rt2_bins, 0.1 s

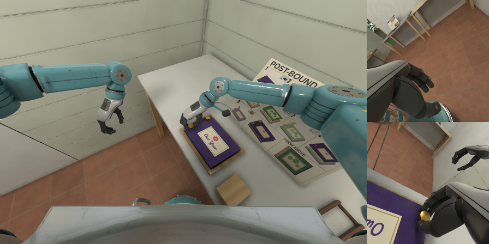R 462 -38 884, 0 -1 -100, -19 98 -1, 18, tips 15 31 124, 24 64 125, 6 64 126. L 431 287 928, 0 0 -100, 86 -52 0, 33, tips 15 -23 124, 24 -70 125, 7 -71 126. Base. Head 0 54. Camera 138 -1 1361, 58 0 -81, 0 -100 0

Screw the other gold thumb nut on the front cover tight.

0 128 128 128 128 128 100 251 128 128 128 128 127 128 128 127 128 128 128 128 128 128 128 168 128 128 128 128 128 128 128 128 128 128 128 128 128 128
